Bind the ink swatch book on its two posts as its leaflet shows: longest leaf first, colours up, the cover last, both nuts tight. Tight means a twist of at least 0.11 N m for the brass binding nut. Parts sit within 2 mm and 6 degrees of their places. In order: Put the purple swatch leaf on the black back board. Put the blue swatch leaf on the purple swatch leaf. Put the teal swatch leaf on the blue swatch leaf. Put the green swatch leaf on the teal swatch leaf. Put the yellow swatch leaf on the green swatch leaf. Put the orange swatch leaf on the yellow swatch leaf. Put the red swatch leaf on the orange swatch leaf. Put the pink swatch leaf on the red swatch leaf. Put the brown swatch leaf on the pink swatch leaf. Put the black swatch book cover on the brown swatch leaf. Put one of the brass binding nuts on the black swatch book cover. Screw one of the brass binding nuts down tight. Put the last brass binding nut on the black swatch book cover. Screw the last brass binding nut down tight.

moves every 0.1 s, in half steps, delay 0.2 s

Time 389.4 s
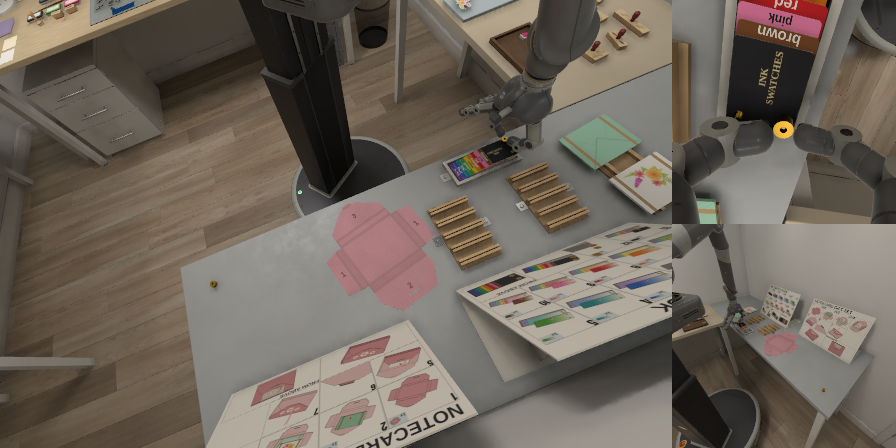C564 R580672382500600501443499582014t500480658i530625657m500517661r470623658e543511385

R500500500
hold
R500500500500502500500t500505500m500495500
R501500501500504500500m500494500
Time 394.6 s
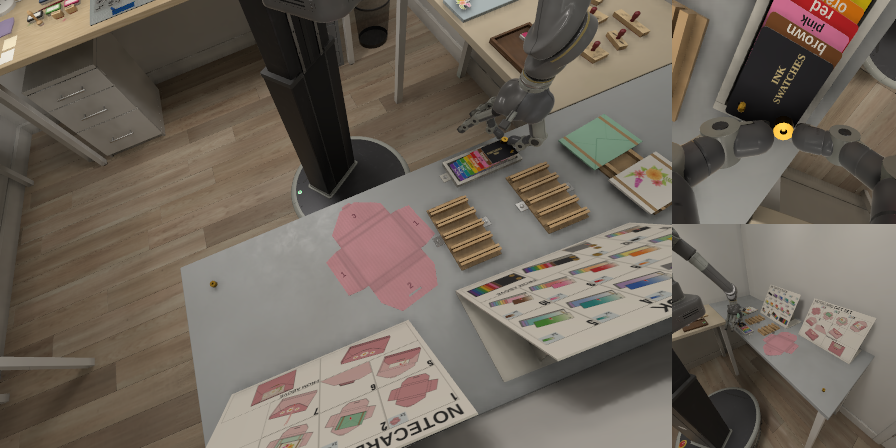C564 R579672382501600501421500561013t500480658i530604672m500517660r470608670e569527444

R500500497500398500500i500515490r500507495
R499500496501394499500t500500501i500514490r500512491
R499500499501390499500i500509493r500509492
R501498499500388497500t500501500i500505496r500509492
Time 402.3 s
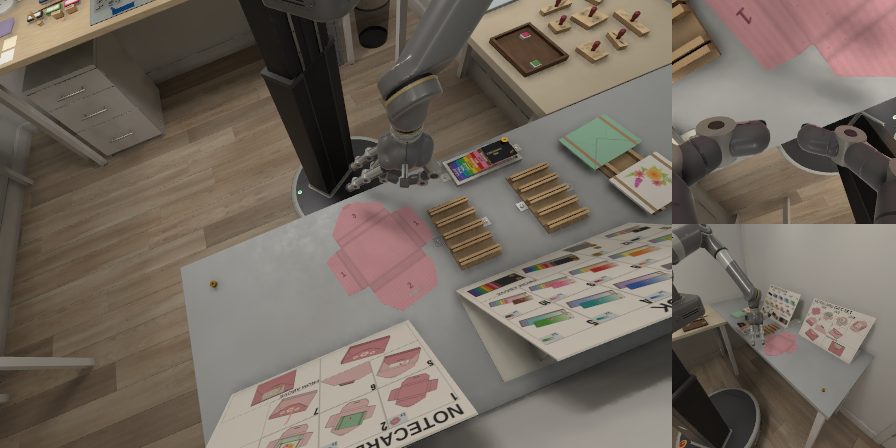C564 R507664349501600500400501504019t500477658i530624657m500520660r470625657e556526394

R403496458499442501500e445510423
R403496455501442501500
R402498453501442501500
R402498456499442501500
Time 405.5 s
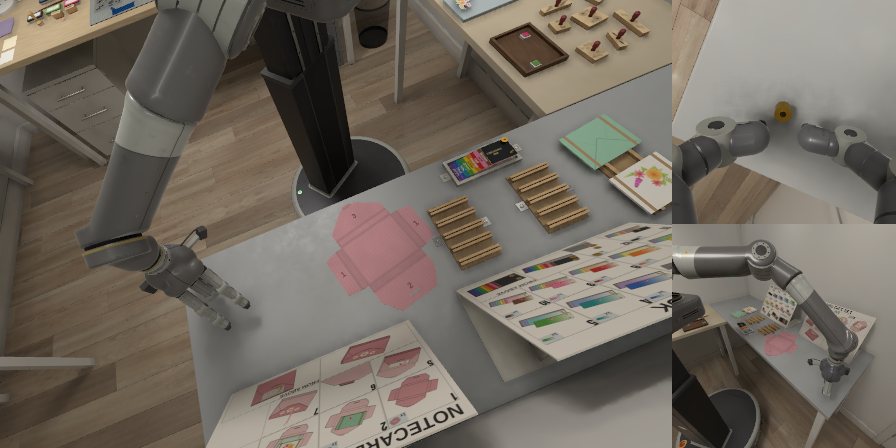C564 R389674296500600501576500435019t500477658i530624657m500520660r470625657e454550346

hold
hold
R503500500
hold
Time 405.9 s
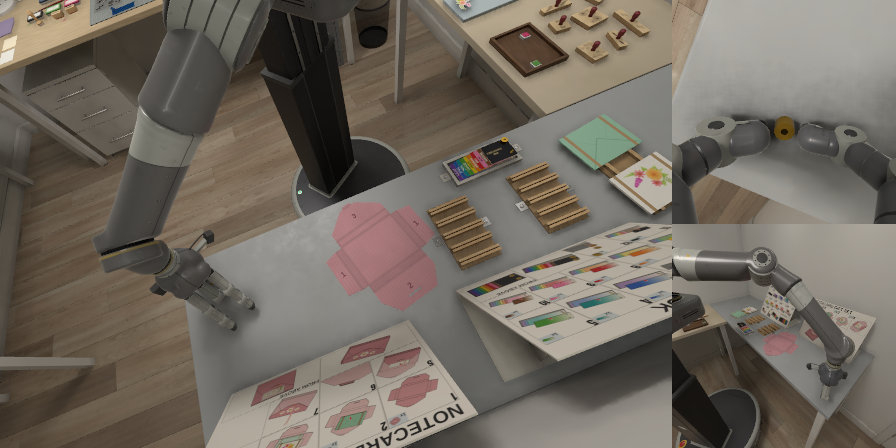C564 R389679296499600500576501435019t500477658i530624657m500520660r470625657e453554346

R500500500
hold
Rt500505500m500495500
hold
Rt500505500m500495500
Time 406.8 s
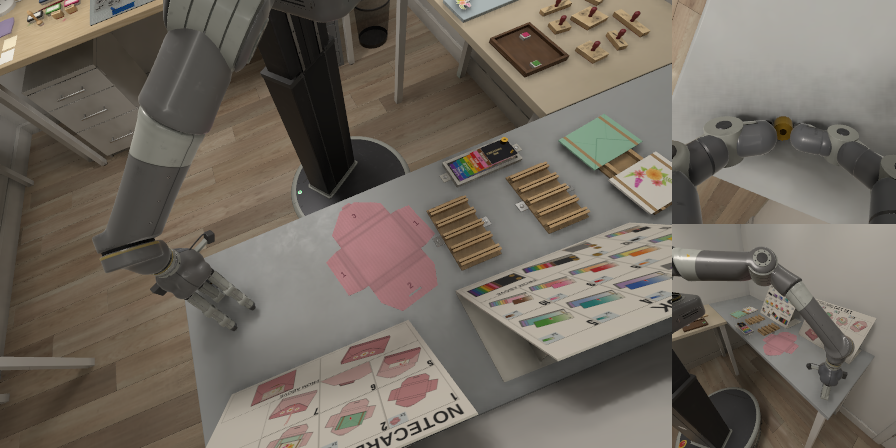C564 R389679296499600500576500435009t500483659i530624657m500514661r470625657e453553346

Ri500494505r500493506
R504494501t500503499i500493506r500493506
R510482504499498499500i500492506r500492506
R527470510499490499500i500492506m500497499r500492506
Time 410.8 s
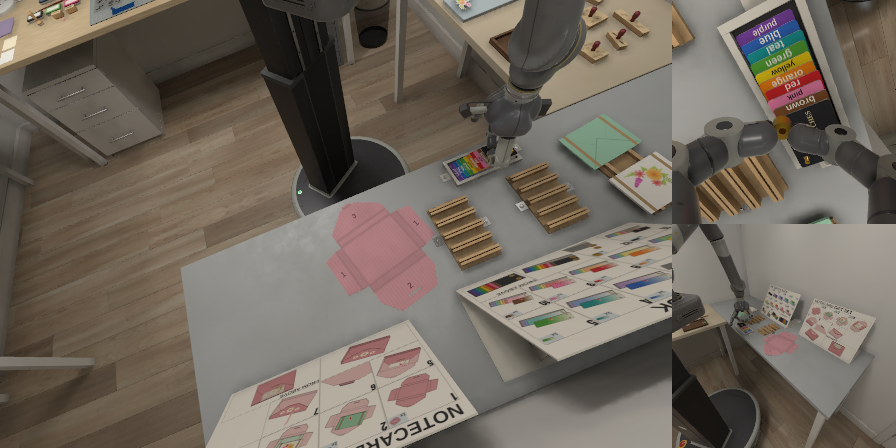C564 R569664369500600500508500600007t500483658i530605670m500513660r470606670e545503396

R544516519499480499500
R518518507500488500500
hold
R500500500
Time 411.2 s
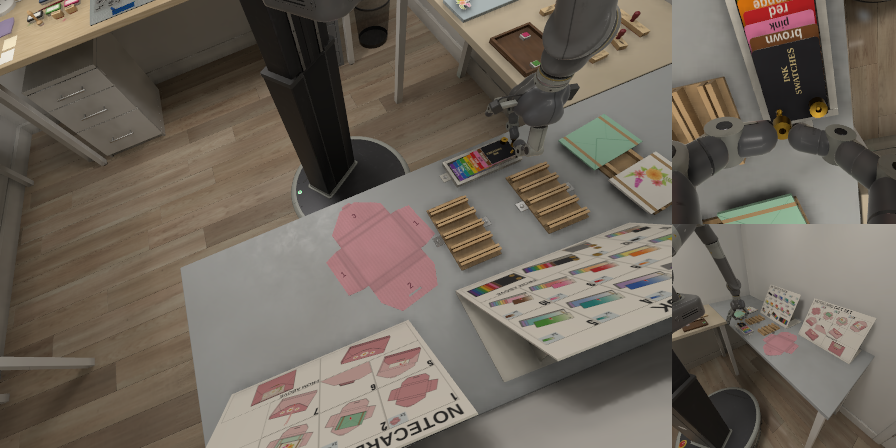C564 R582666374500600500490500600007t500483658i530605670m500513660r470606670e552507404

hold
hold
R501508499
R503518497
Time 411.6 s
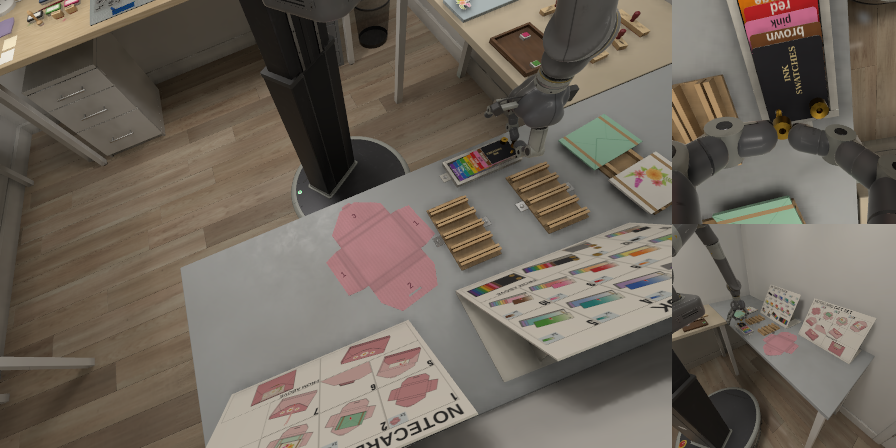C564 R582667374500600500489500599007t500483658i530605670m500513660r470606670e553508404

R503518497500500497500
R500514497
R499510499500500500500
R500508500
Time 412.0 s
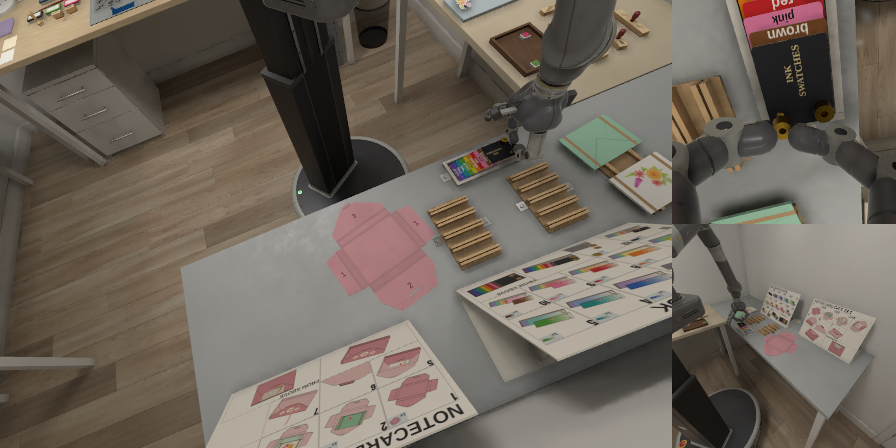C564 R583670374501600500489500599007t500483658i530605670m500513660r470606670e553510402

R500506500
hold
hold
R500500500500520500500
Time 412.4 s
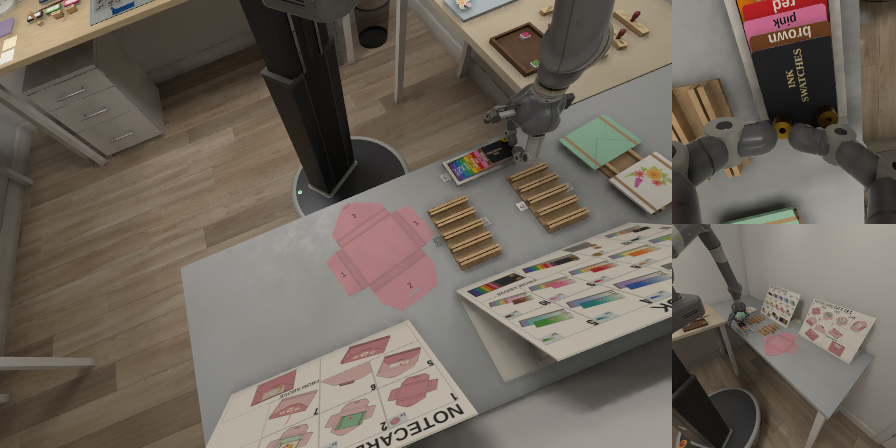C564 R583671373500600500489500599007t500483658i530605670m500513660r470606670e554512401

R501500501500544500500
R501500501500572500500
R501500501501596501500e522510537
R501500501501606501500
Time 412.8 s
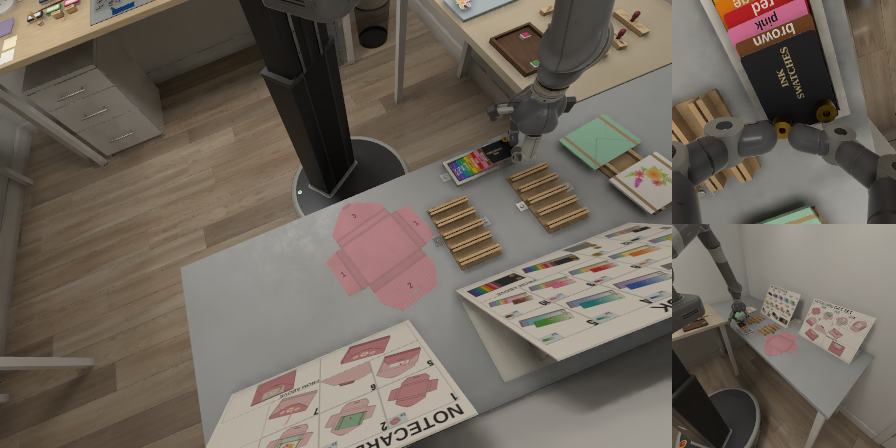C564 R583671373500600500512500599007t500483658i530605670m500513660r470606670e554512403

R503500500500608500500e526514550
R503500500500608500500
R503500500499608501500
R503500500500606503500
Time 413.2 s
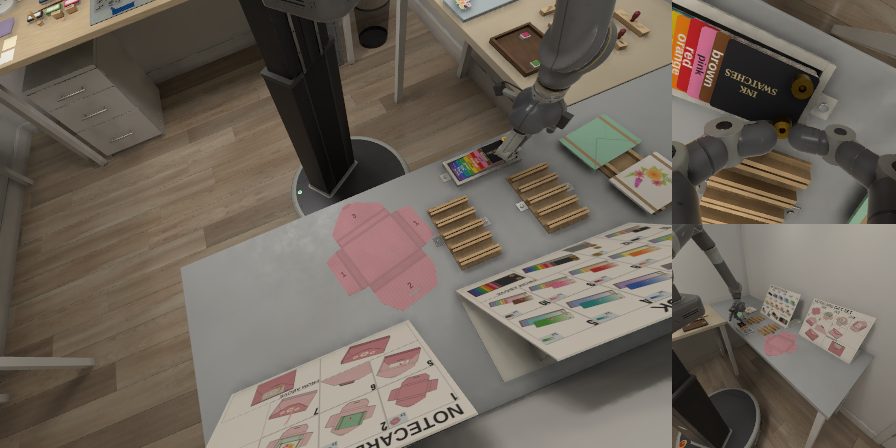C564 R583671373500600501581499559007t500482658i530605670m500513660r470606670e559514412

R503500500500606500500e522526548
R501500499500608500500
R503500497500608500500
R503500497500608500500e516530545
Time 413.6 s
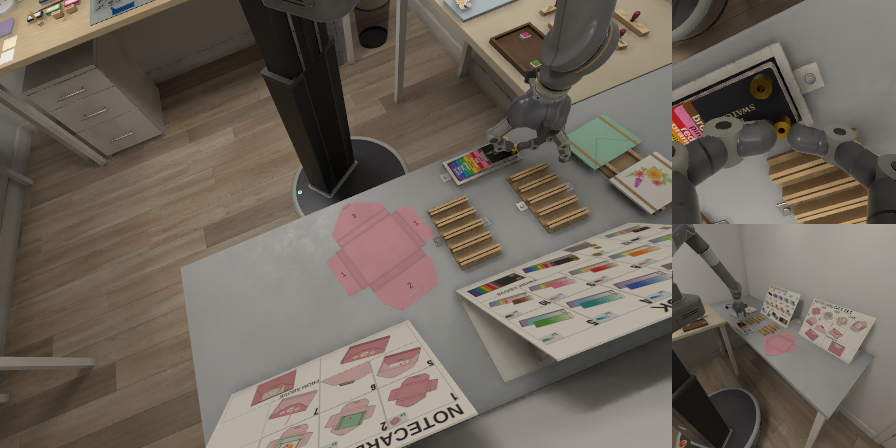C564 R583671373500600501598500480007t500482658i530605670m500513660r470606670e564519423

R501500499500608500500
R500502497500608500500
R500502497501606501500e512534538
R499500499501604501500
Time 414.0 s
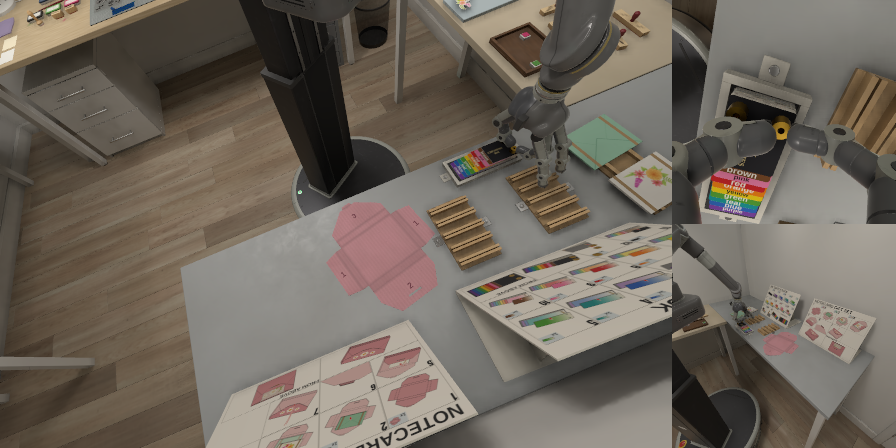C564 R583671373500600501550501414007t500482659i530605670m500512660r470606670e568525432

R499500499500604500500
R497500500499604501500e508532534
R497500500499602501500
R499500501500602500500e505532531
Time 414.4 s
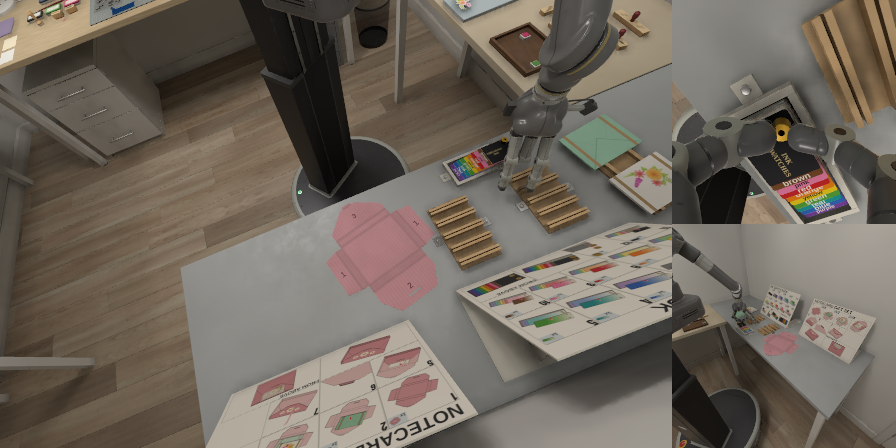C564 R583671372501600501472501404007t500482659i530605670m500513660r470606670e570532440

R497500500500602500500e504536535
R497500500500600500500e504546535
R499500501500600500500
R499500501501598501500
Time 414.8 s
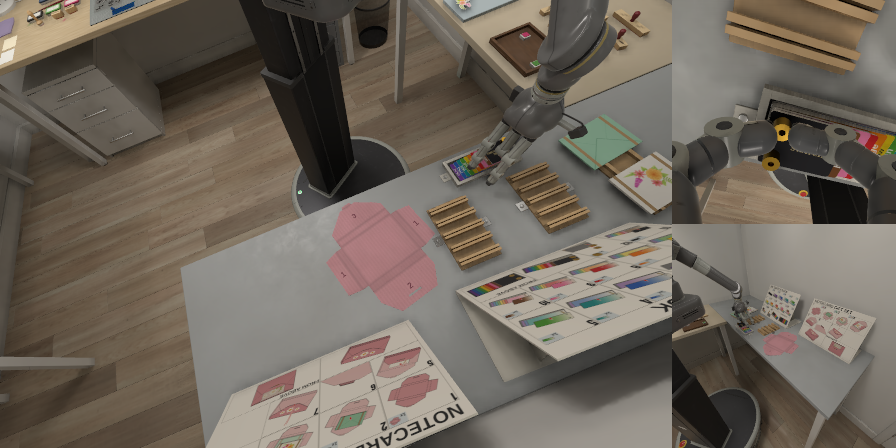C564 R583671372501600501412501452007t500483658i530605670m500513661r470606670e571540448

R499500501501598501500m500495497e500530525
R500500503500598500500
R500500503500598500500
R500500503500598500500
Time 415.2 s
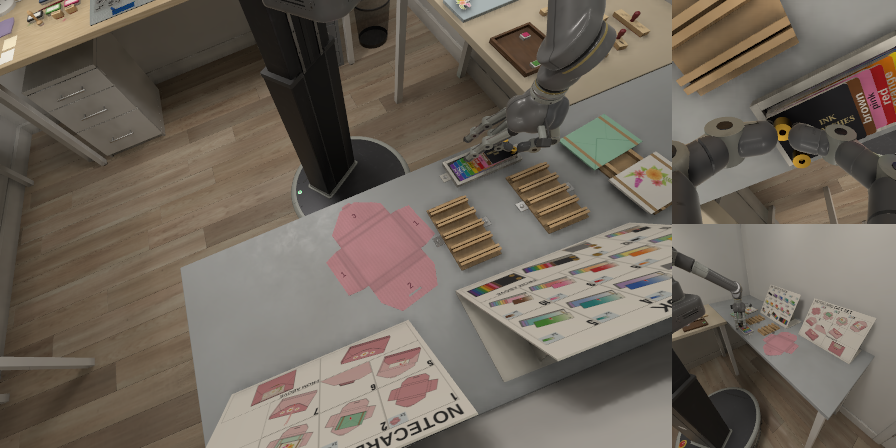C564 R582671373501600500403500526007t500483658i530605670m500513661r470606670e572547454

R501500501501598501500e498532521
R501500501501594501500
R501500501500560500500
hold
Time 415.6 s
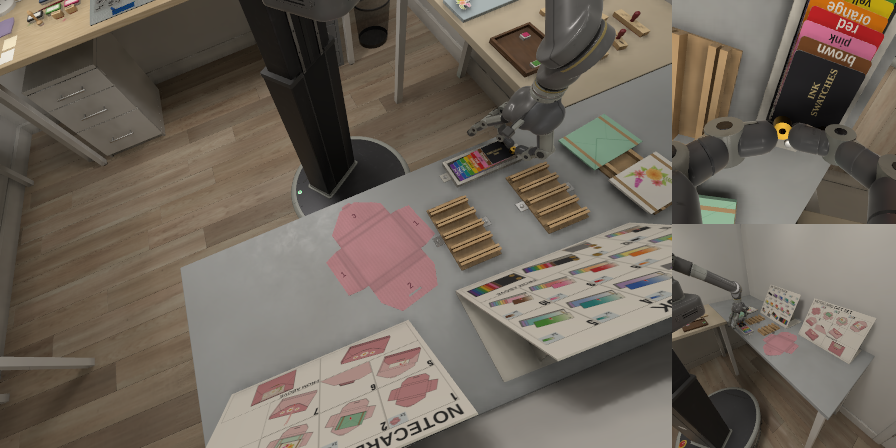C564 R582671373500600500447500585007t500483658i530605670m500513661r470606670e571553458

R500500500500502500500
hold
R500500500500500500500t500502499m500497498
R500500500500498500500t500501499m500499499
R500500500500490500500t500499500m500501500
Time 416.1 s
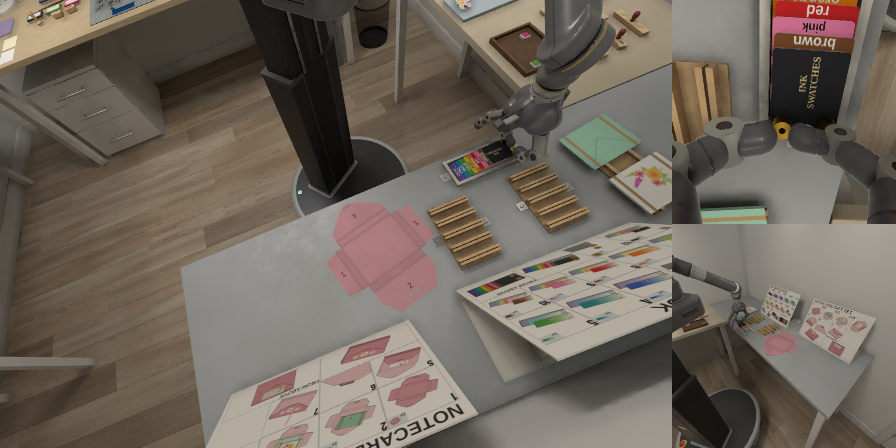C564 R582671373501600500463500593007t500483658i530605670m500513660r470606670e571555459

R500500500500456500500t500498500m500502500
R499500499500422500500t500496500m500504500
R497500500500406500500t500498500i500505497m500504500r500504497
R499500499499402499500i500511494r500511493e502478484
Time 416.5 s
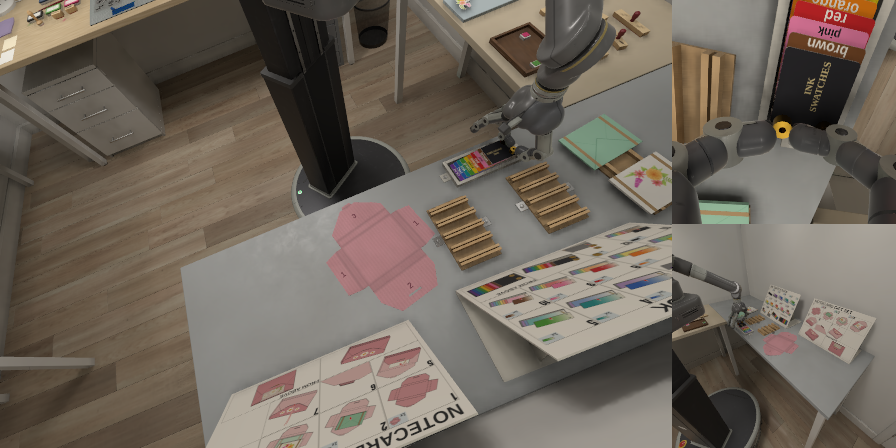C564 R583671373501600500443500582010t500482658i530605670m500514660r470606670e571554458

R499500499499402499500i500512493r500512492
R499500499500404500500i500511492r500511492
R499500499500404500500i500509493r500509493e500476480
R500498497500404500500i500507494
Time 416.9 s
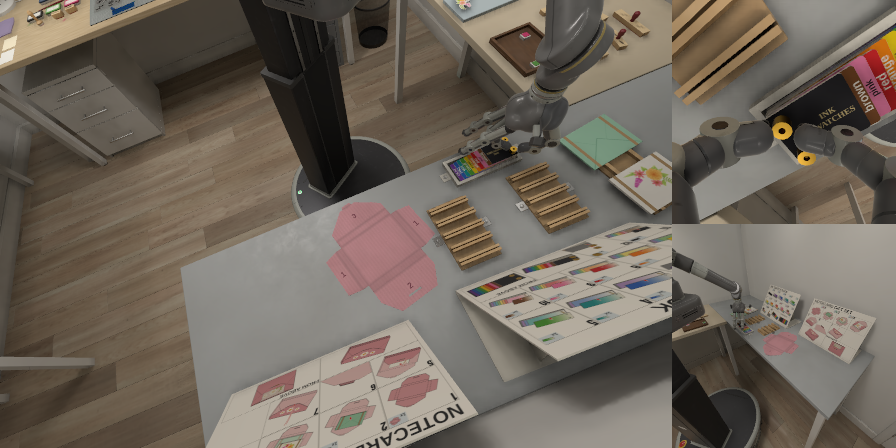C564 R582671373501600500402501521015t500480658i530616664m500518660r470616664e572548455

R500498500500402500500r500504497
R501498499499402499500i500501499e499472476
R500500497500400500500i500504497r500501499
R499500499500400500500e498476475
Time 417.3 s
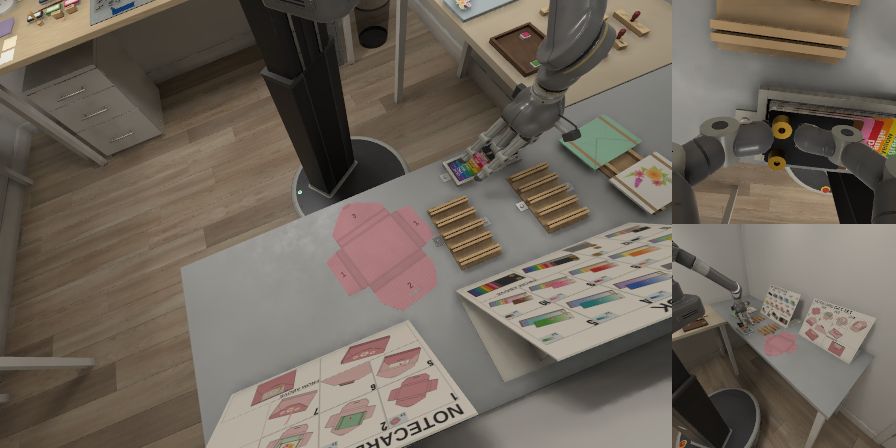C564 R582671373501600501419501441015t500480658i530621660m500518660r470624657e571540449

R501500499501400499500i500502498
R500500500500398500500e491452450
R503498500499396499500
R503498500499394499500
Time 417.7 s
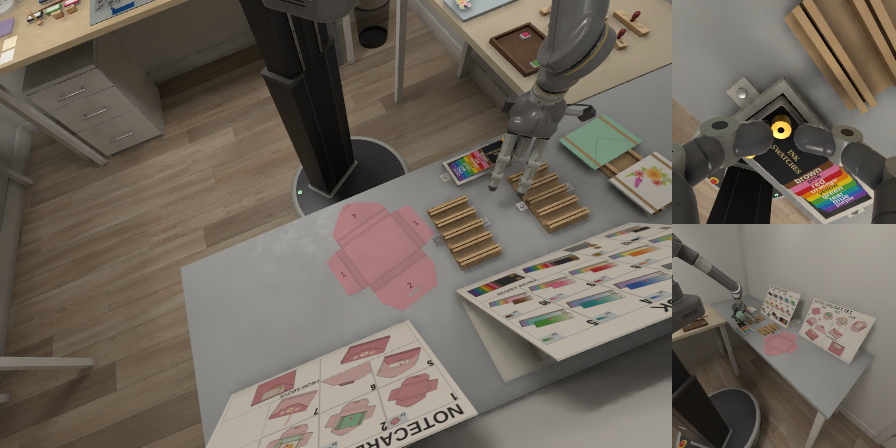C564 R582672372500600501475501403015t500480658i530625656m500518660r470625657e571536444

R501500501500392500500
R503500500500390500500
R501500499500390500500e486472457
R500498500500388500500
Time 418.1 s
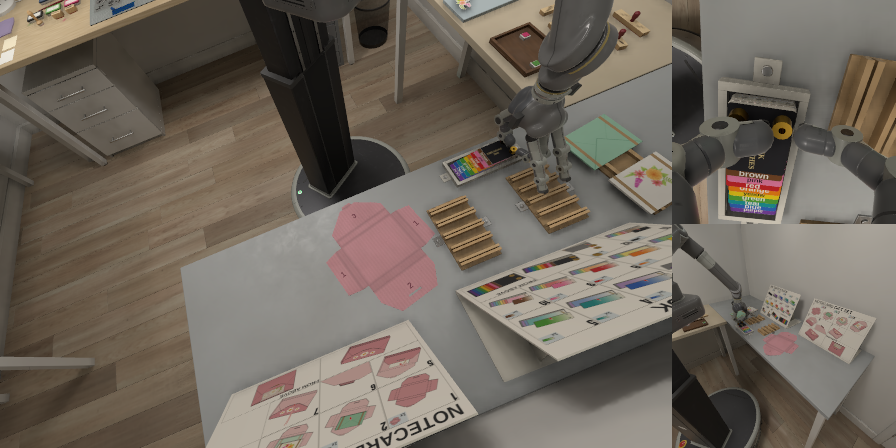C564 R583672373500600501554501416015t500480658i530625657m500518660r470625657e568526433

R500498503500388500500e484474457
R499500501500390500500
R499500501500390500500
R499500501500388500500e478480454
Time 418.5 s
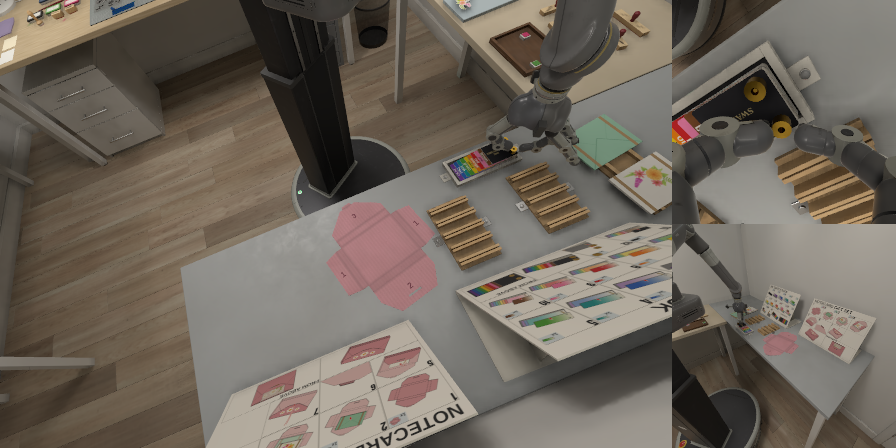C564 R583671373500600501599500487015t500480658i530625657m500518660r470625657e565520423

R499500501500390500500
R500500503500390500500
R499498501501390499500e477486456
R497500500501390499500
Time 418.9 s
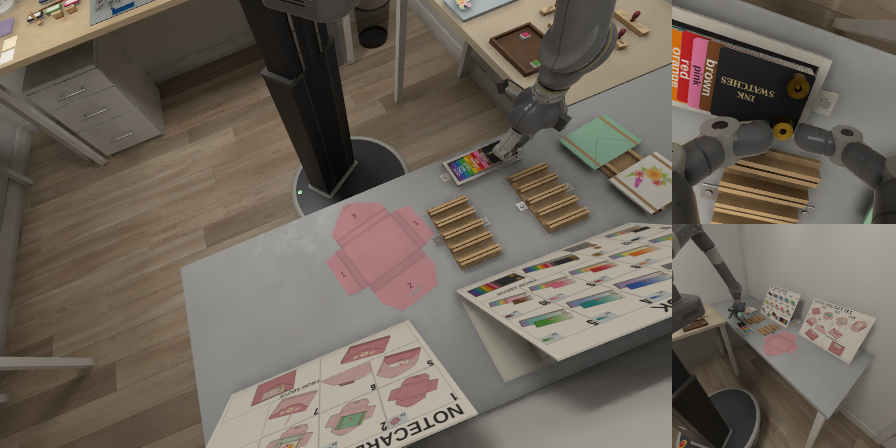C564 R583672373500600500575500567015t500480658i530625657m500518660r470625657e560515412

R497500500499390499500
R499500501499390499500
R499500501500390500500
R499500499500404500500e483500469
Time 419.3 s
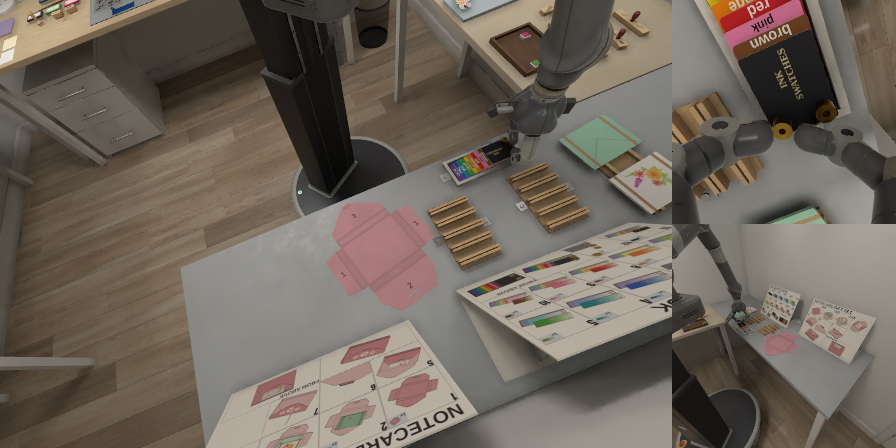C564 R583672373500600500498500600015t500480658i530625657m500518660r470625657e555512403

R499500499501446499500
hold
hold
hold
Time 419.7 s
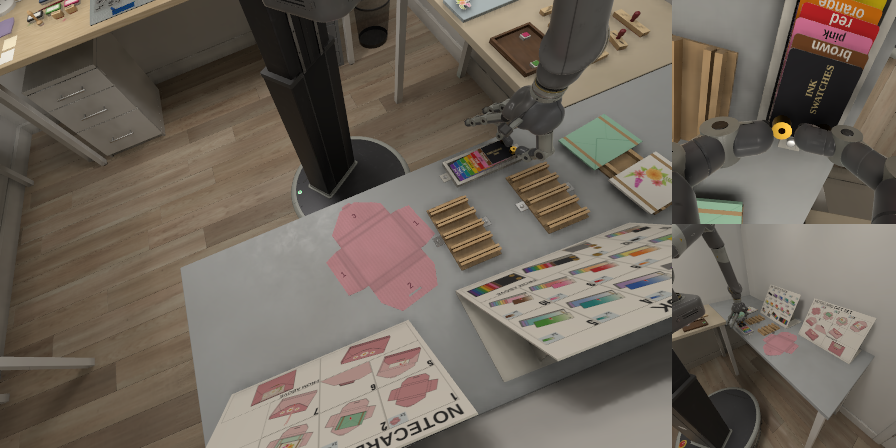C564 R582672373501600500444500583015t500480658i530625657m500518660r470625657e551512396

R501500499500504500500t500505500m500495500
R504500499500504500500
R503500500500504500500t500505500m500495500
R500500500500506500500t500499500m500494500e497498497
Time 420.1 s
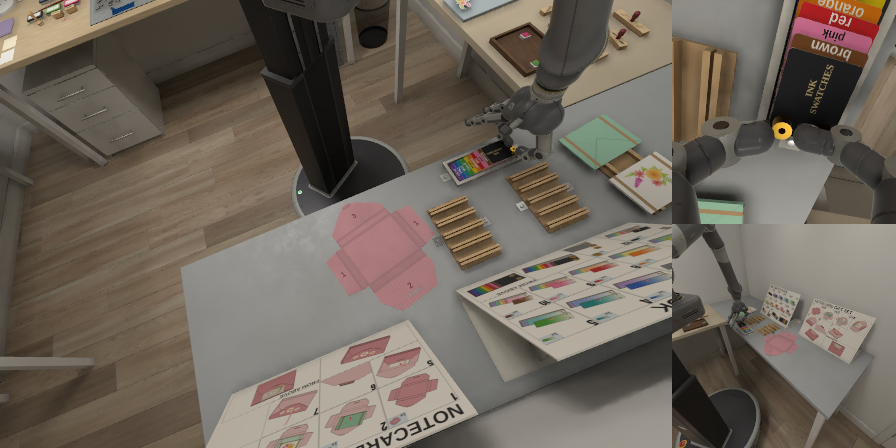C564 R583672373501600500446500584011t500482658i530625657m500516660r470625657e550512396

R500500500500510500500t500501498i500499501m500497498r500499501e497500494
R500500500500518500500t500502498i500494505m500495497r500493506e499502496
R501500499500542500500t500503498i500493506m500496497
R501500501500570500500t500504498i500493506m500495497r500493506
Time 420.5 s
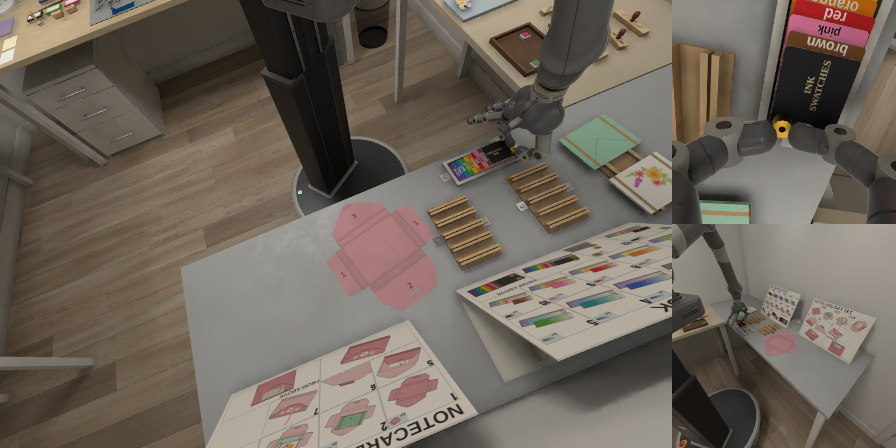C564 R583671373501600500452500588008t500482658i530624657m500513661r470624657e550512395

R503500500499586501500i500492506r500492506
R503500500501600501500i500492506r500492506
R503500500501610501500i500493505r500493505
R503500500501612501500i500494504r500494504
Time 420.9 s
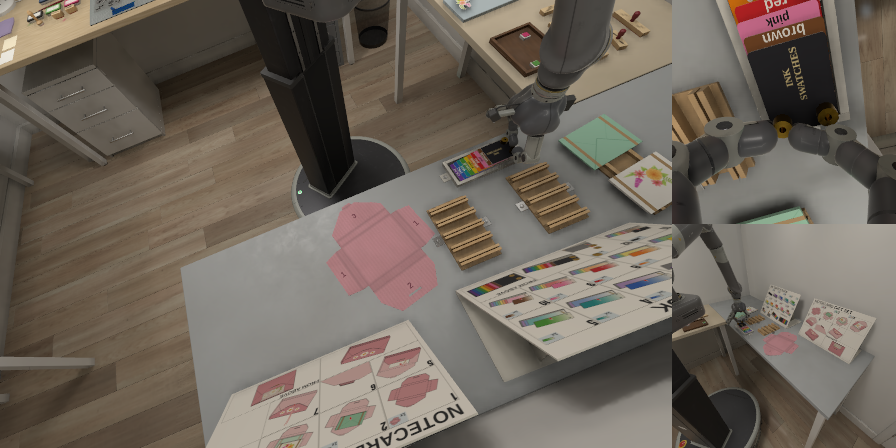C564 R583672373500600500505500600007t500483658i530615665m500513660r470615665e553512399

R503500500500612500500
R503500500500612500500e526512550
R503500500499612501500i500497502r500497501
R503500500500612503500
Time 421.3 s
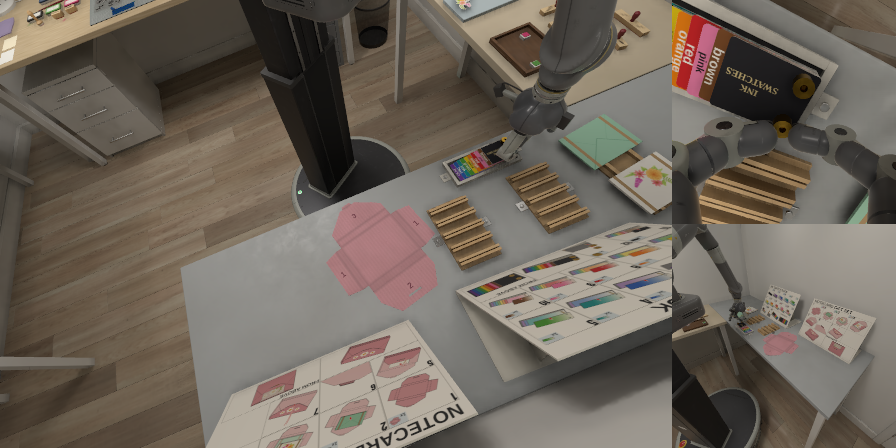C564 R583672373500600501580499560007t500483658i530608669m500513660r470608670e557513406

R503500500500612500500r500497502
R501500499500612500500
R501500499500612500500e522526551
R501500499500612500500
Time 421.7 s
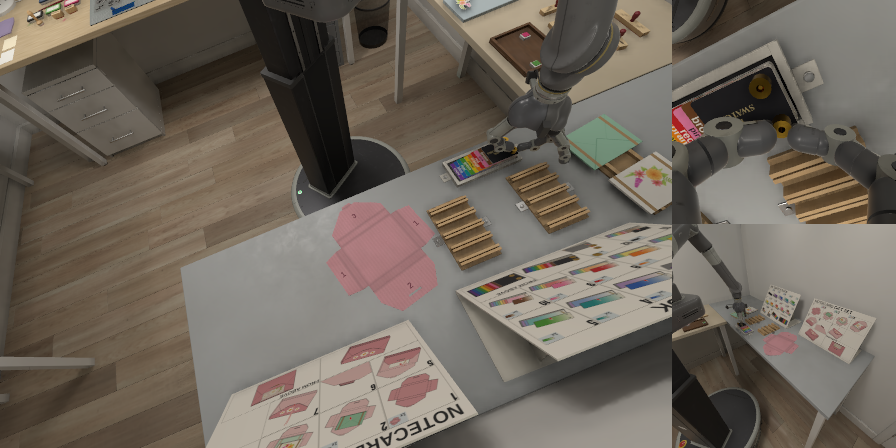C564 R583671373500600501597500478007t500482658i530606671m500513660r470605671e562517417

R501500499500614500500
R500500500501612501500
R499500499501612501500e516534548
R499500499499610501500
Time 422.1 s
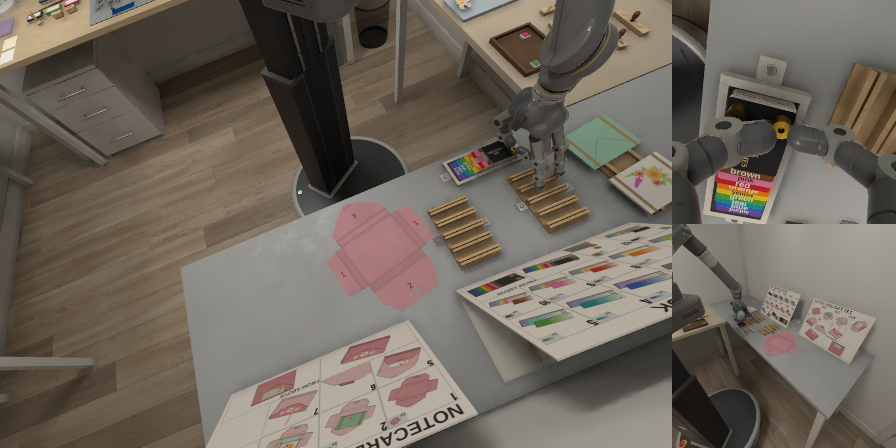C564 R583671373501600501536501407007t500482659i530606671m500513660r470604672e567524430

R500500500499606501500
R500500500500604500500
R497502500501604501500e508532534
R497502500501604501500
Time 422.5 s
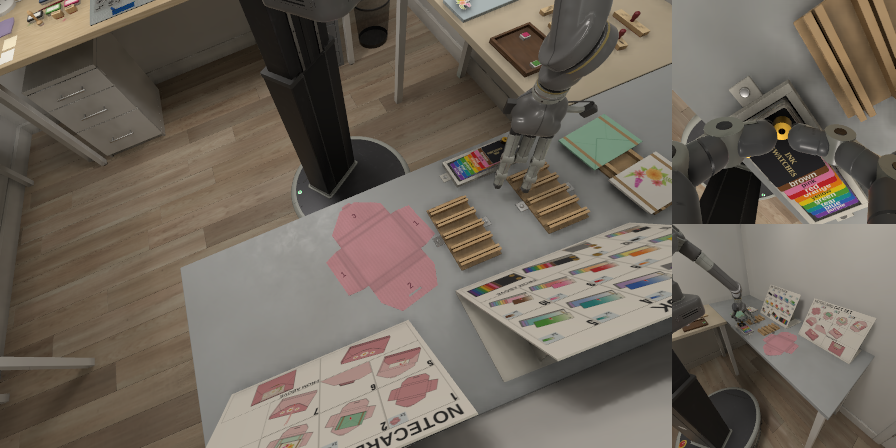C564 R583671373501600501464501407007t500483658i530606671m500513660r470604672e570530438

R499500501500602500500
R499500501500600500500e504530533
R500500503501598501500
R500500503501598501500
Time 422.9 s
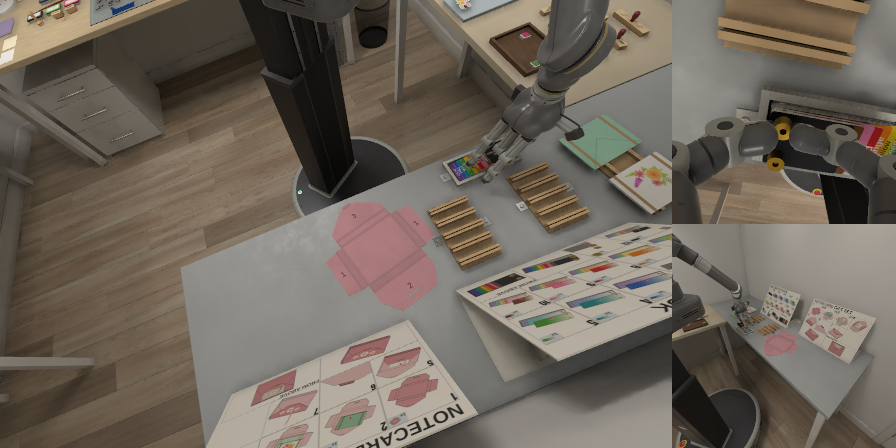C564 R583671373501600501408501460007t500483658i530606671m500514660r470604672e571536444

R500502503500598500500
R500502503499598501500e501532530
R501500504501598501500
R503502503501598501500e500530523
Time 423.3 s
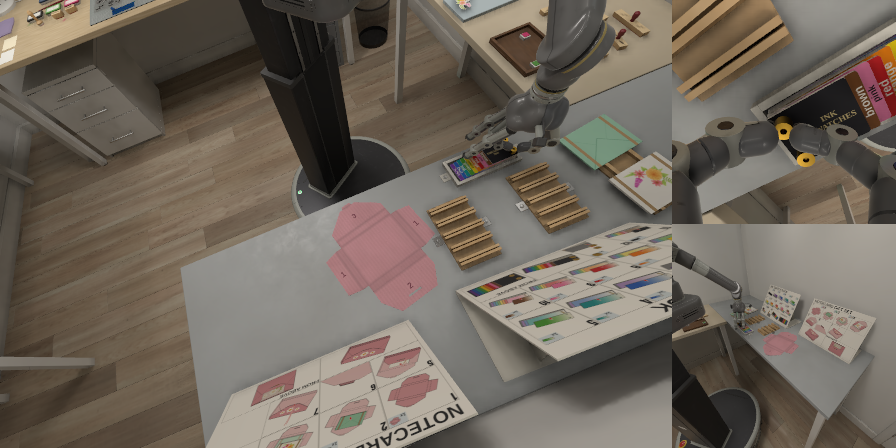C564 R583671373501600500406501534007t500484658i530606671m500514661r470604672e572542450

R501502501501596501500
R501502501500594500500
R501500501500572500500e498540527
R500500500500534500500
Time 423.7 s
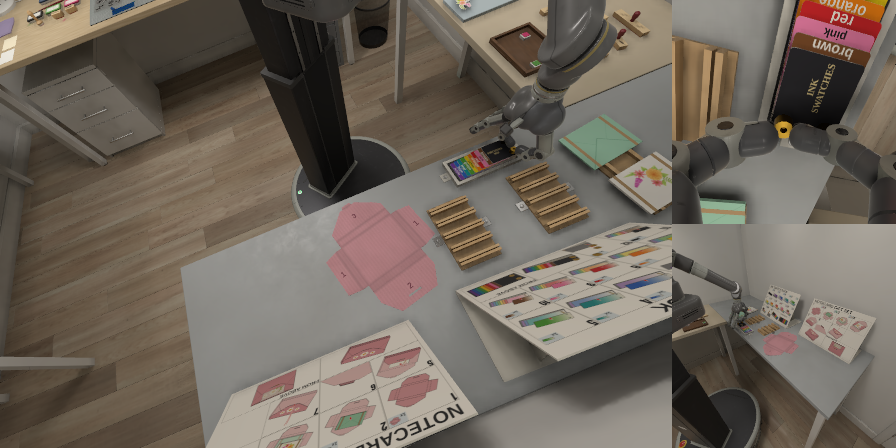C564 R583671373501600500454500589007t500484658i530606671m500514661r470604672e572549455

hold
R500500500500500500500
hold
R501500501
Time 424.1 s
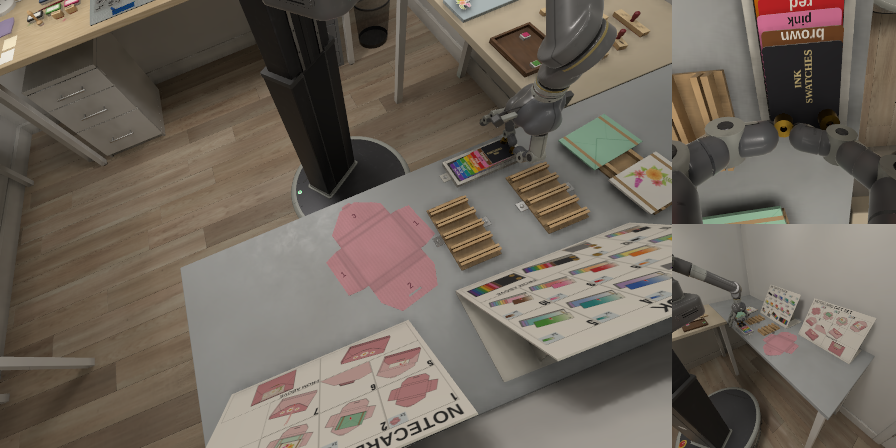C564 R583672373501600500478500597007t500484658i530606671m500514661r470604672e571554459

R501500501500498500500t500501500m500497499
R500500500500494500500t500501500m500500501
R500500500500470500500t500498500m500502500
R497500500500436500500t500497500m500504500
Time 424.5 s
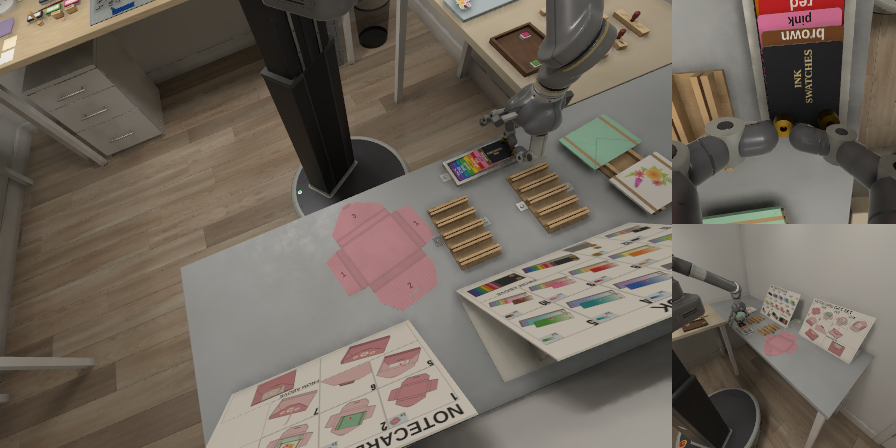C564 R583671373501600500477500597007t500483658i530606671m500514661r470604672e571554459

R497500500500412500500
R499500499500404500500i500505497r500506496
R499500499500404500500i500512492r500513491e502480482
R499498499499404499500i500513491m500500499r500515490
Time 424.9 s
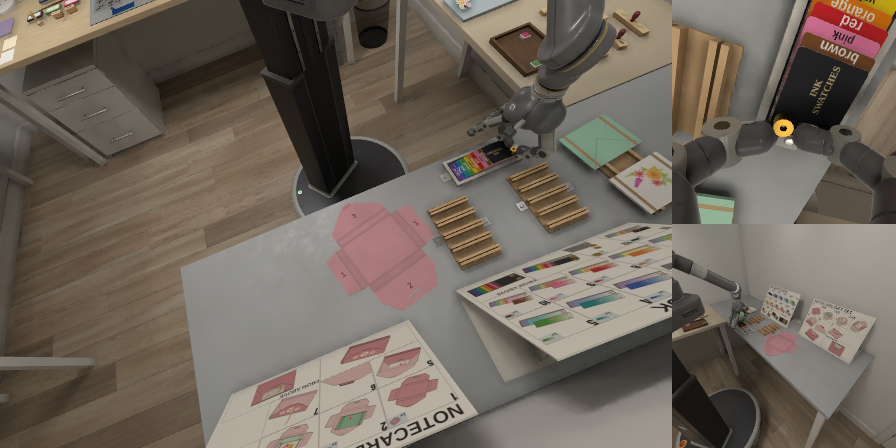C564 R583672373501600500425500566013t500481658i530607671m500517661r470605671e572548455

R499500499499402499500i500510492r500513490
R500498497500400500500i500506495r500508493
R500500497500400500500i500505496r500505495e499474476
R500500497500402500500
